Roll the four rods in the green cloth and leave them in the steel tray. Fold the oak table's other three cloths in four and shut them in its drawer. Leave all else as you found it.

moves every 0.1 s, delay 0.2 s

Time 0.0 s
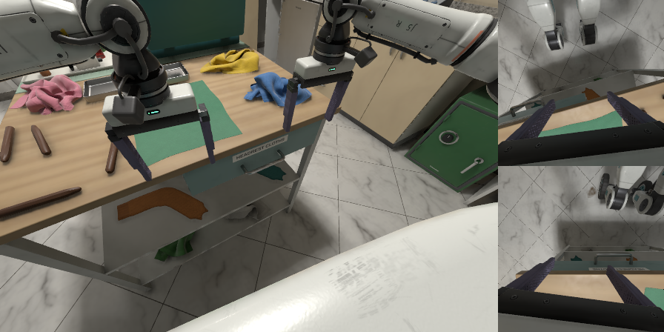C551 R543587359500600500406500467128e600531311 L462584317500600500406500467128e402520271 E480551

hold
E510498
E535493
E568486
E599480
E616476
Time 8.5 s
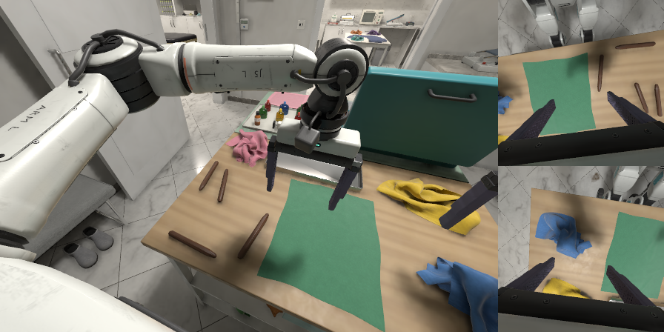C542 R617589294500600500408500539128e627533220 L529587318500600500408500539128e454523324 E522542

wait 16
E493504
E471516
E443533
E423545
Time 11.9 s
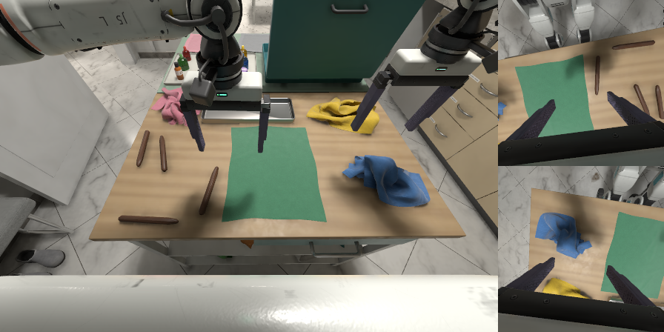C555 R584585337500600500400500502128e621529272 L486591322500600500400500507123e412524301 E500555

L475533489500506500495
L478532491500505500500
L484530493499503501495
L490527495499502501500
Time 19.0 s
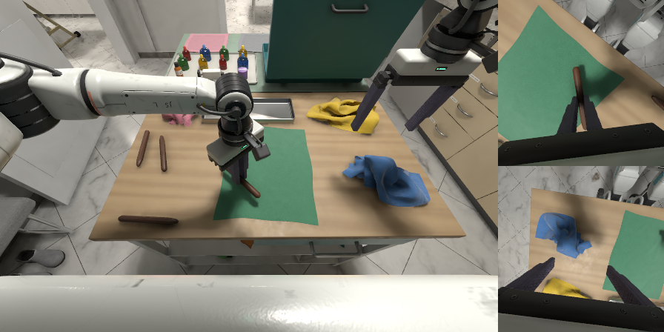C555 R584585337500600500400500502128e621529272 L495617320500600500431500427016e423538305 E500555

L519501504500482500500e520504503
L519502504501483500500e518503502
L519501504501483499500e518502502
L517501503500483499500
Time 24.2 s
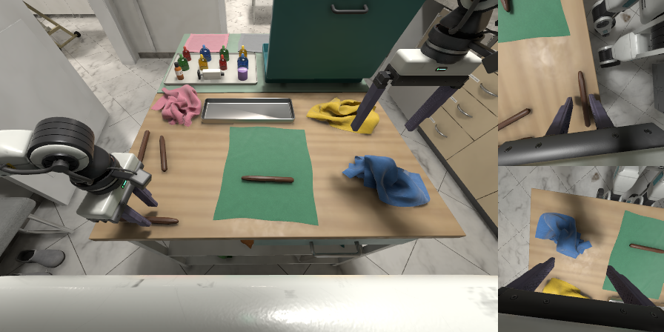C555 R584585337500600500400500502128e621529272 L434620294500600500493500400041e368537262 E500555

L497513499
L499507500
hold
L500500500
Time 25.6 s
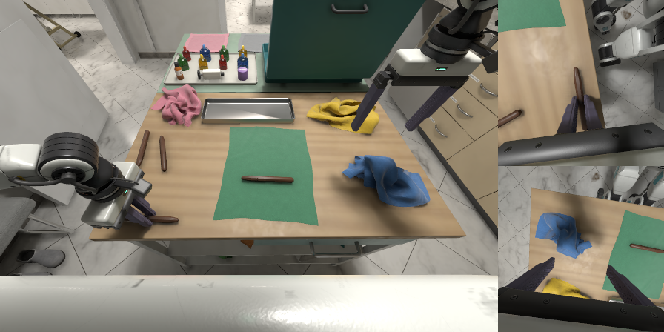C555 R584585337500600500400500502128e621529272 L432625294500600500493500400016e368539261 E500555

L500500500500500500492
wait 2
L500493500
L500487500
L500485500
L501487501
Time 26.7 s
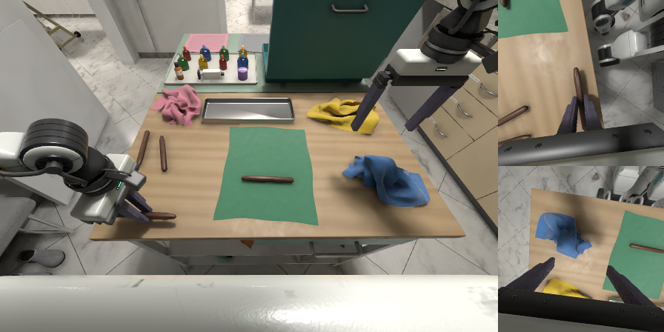C555 R584585337500600500400500502128e621529272 L434618294500600500493500400016e368537263 E500555

L533499511
L540499513
L545500514
L547499515501500499500
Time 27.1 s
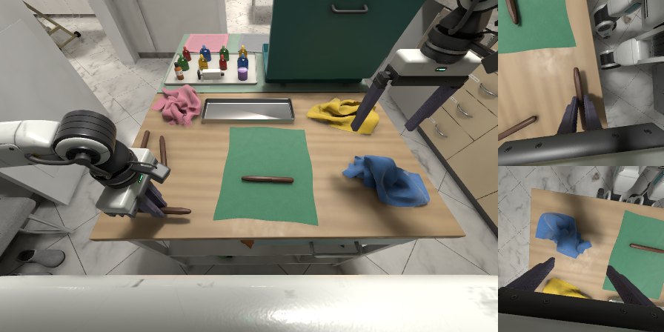C555 R584585337500600500400500502128e621529272 L447618298499600499493499400016e379537279 E500555

L548499516
L549499516
L549500515e547499529
L549499516e546500524
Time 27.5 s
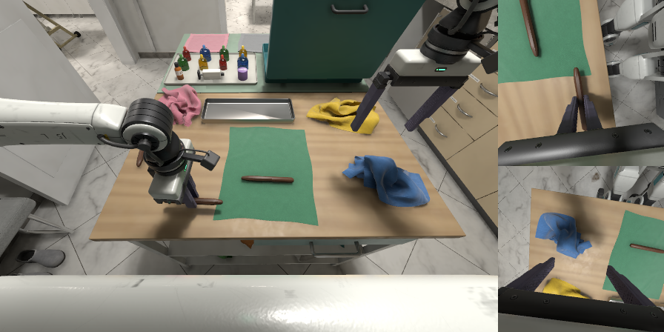C555 R584585337500600500400500502128e621529272 L468618305499600500493500400016e397538295 E500555

L549499516e547501520
L548499516e547501516
L545500515e545503512
L543500514
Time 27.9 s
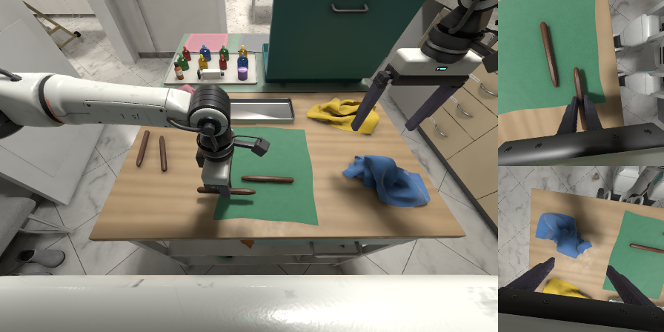C555 R584585337500600500400500502128e621529272 L490617311499600500493500400016e419538304 E500555

L537500512
L530499510
L522500508
L515501505
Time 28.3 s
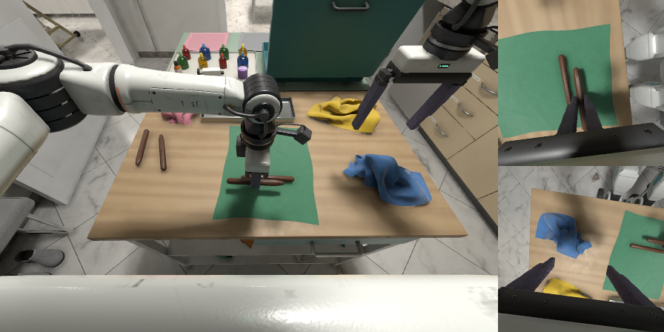C555 R584584337500600500400500502128e621529272 L508616316500600500493500400016e436538306 E500555

L508503503
L504505502
L502507501
L501508501
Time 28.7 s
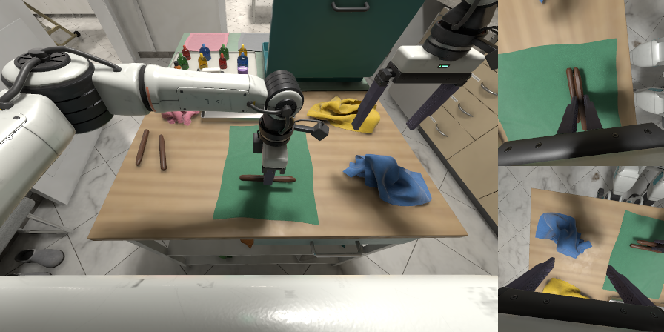C555 R584584337500600500400500502128e621529272 L514617318500600500493500400016e440539306 E500555

L501507501
L501506501
L501504500
hold
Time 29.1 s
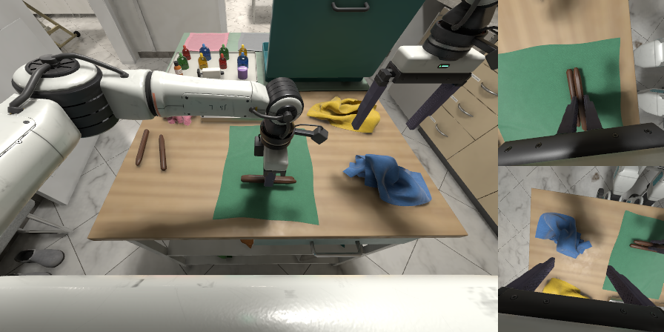C555 R584584337500600500400500502128e621529272 L514620319500600500493500400016e441541306 E500555

L500500500
hold
L500500500500500500506
hold
L500500500500500500510
hold
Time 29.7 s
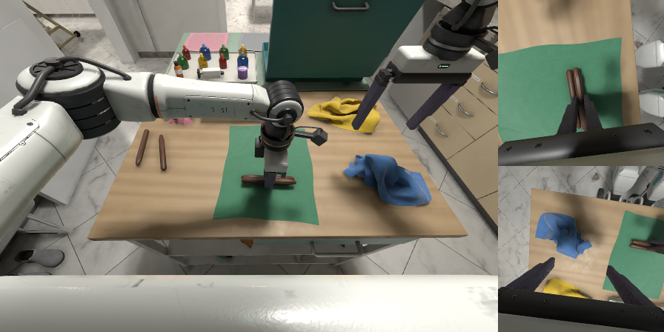C555 R584584337500600500400500502128e621529272 L514621319500600500493500400016e441541306 E500555

hold
hold
hold
hold
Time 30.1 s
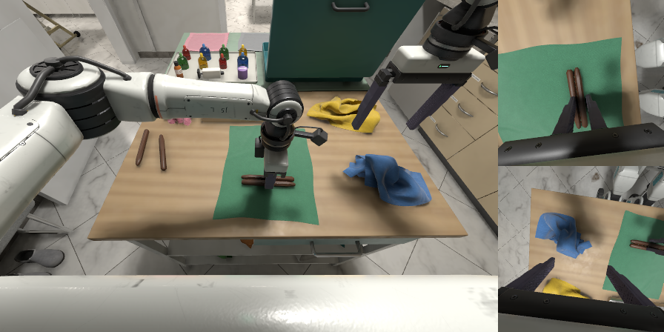C555 R584584337500600500400500502128e621529272 L514621319500600500493500400026e441541306 E500555

L500493500500498500500
L500487500500496500500
L500486500500494500500
L499488500500493500510
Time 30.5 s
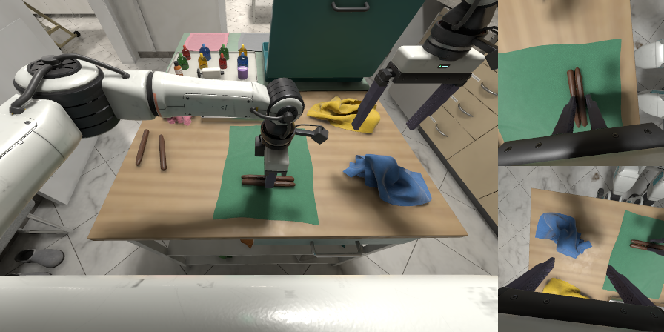C555 R584584337500600500400500502128e621529272 L514618319500600500496500400026e441540306 E500555

L495493502500492500500
L490498504500490500520
L481500506499487500500
L473500509499485500529
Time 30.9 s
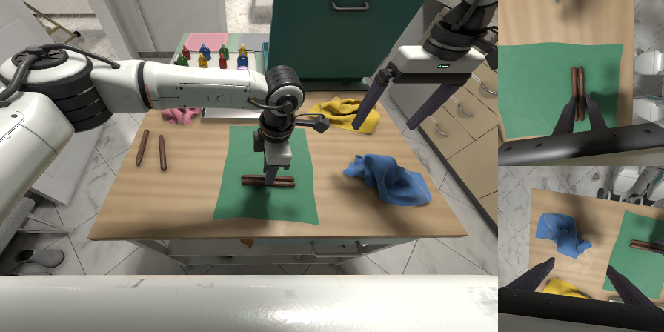C555 R584584337500600500400500502128e621529272 L512614320500600500509500400027e439538306 E500555

L466500512500483500500
L461500513500482500508
L457500514500482500500
L455500515500482501509
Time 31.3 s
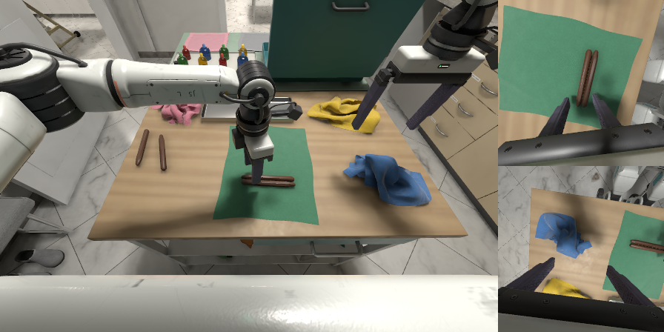C555 R584584337500600500400500502128e621529272 L498614325501600500534500406064e425538305 E500555

L453500516500481501500
L452500517500481500508
L452500517500482500500
L451501516500482501508
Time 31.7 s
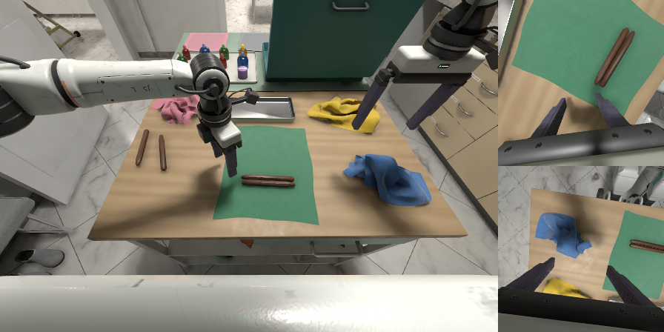C555 R584584337500600500400500502128e621529272 L477614332501600500560500420081e409537301 E500555

L451501516500482501500
L450500517500482500510
L450500518500482500500
L450500517500482501510e482496488
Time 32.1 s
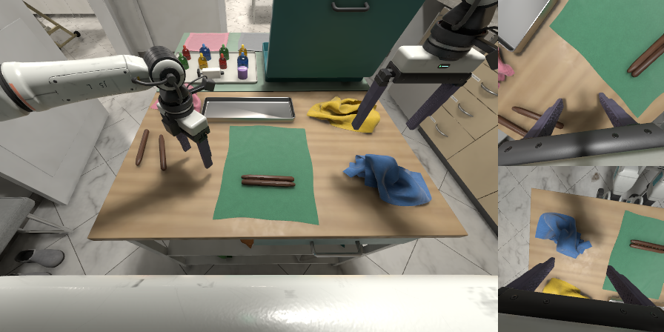C555 R584584337500600500400500502128e621529272 L455615340500600500580500440099e396538294 E500555

L452500517500482501500
L454499517500483500510
L459500515500486500500
L465500512500488501509
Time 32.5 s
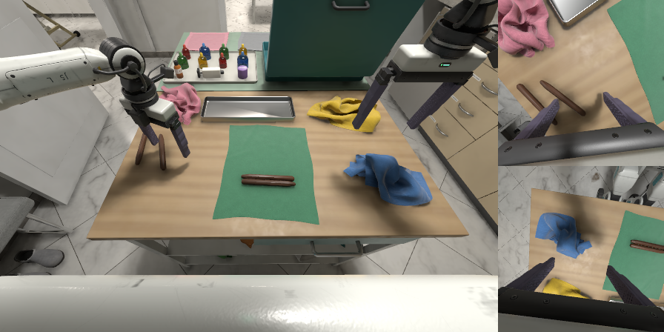C555 R584583337500600500400500502128e621529272 L434614348500600500593500463119e389536289 E500555

L474500510500491501500
L482501508500494500500
L489505505500496500500
L493509503501497501500
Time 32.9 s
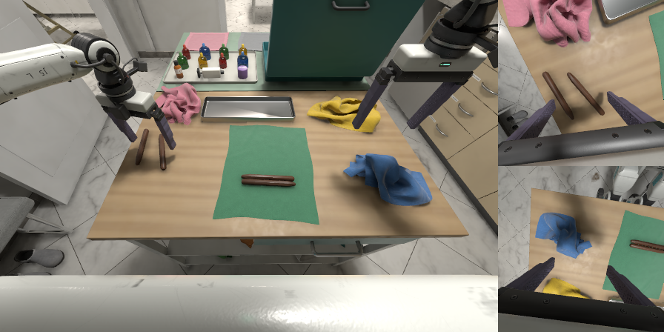C555 R584583337500600500400500502128e621529272 L422614353501600499597499477128e387537287 E500555

L495514503501498501500
L496518503500499500500
L497518502500499500500
L498514501
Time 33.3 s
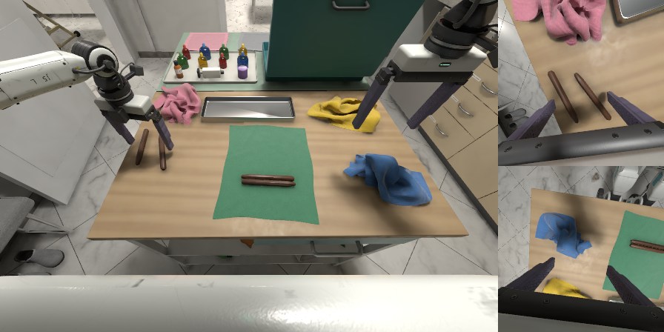C555 R584583337500600500400500502128e621529272 L419620354500600500598500481128e387539288 E500555

L499508500
hold
hold
hold
